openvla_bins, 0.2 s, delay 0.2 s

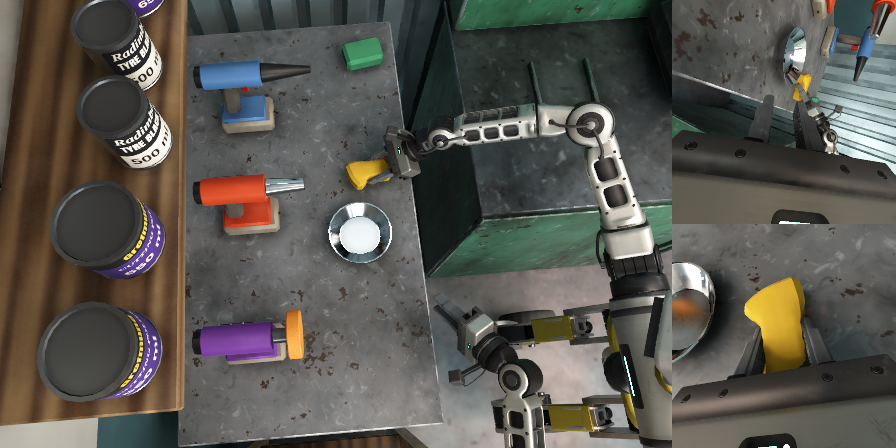R 86 -131 1207, -71 34 62, -21 -94 28, 40. L 217 167 1011, -55 -52 65, -16 -70 -70, 25. Camera 1139, -1 -29 -96

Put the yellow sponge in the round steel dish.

124 108 134 128 128 128 87 128 128 128 128 128 128 57
